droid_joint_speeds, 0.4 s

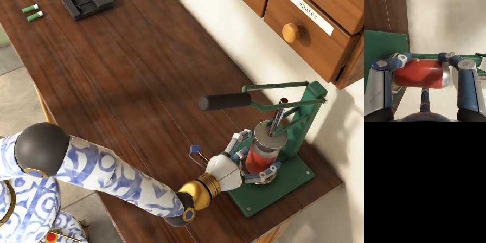R joints 3 43 10 96 115 57 -116, 698 235 91, 57 82 -8, 45 -23 86, 78, tips 0 -40 147, 34 18 147, -54 31 150. Torso joints 444. Camera 607 -350 1003, -9 56 -82, 98 22 5

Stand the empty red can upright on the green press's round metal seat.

[0.00, 0.00, 0.00, 0.00, 0.00, 0.00, 0.00, 0.37, 0.000, 0.002, -0.001, 0.000, 0.000, 0.000, -0.025, 0.015, -0.007, 0.000]
